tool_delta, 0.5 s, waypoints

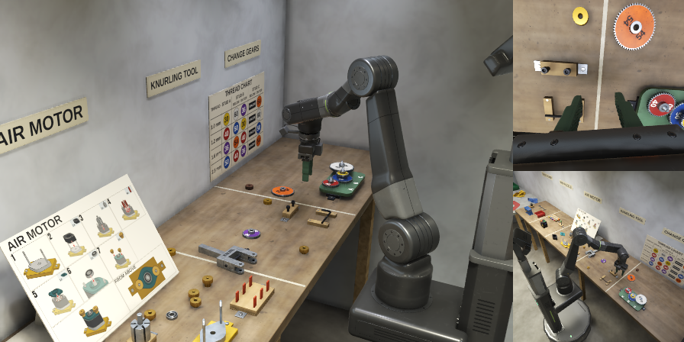R 180 721 1768, 0 100 0, 28 0 96, 48. Base. Camera 836, 0 37 93, 100 -1 0

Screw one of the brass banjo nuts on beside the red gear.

R559313499501500505500
